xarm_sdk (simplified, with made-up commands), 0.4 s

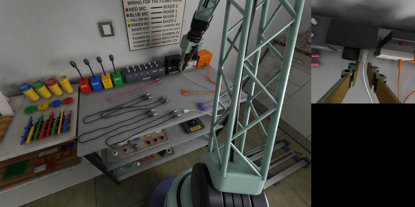R 783 -341 86, 25 0 -97, -1 -100 0, 27. Base. Head -22 47. Camera 55 181 607, 63 -25 -74, -37 -93 0
arm.set_servo_cartesian([782.9, -341.2, 86.5, 179.9, -14.6, -0.7])
arm.set_gripper_position(130)
base.move(0.0, 0.0, 0.0)
head.move(-21.9, 47.5)

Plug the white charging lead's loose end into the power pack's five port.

arm.set_servo_cartesian([715.9, -320.5, 104.7, 179.8, -12.8, 11.3])
base.move(0.1, -0.1, 0.0)
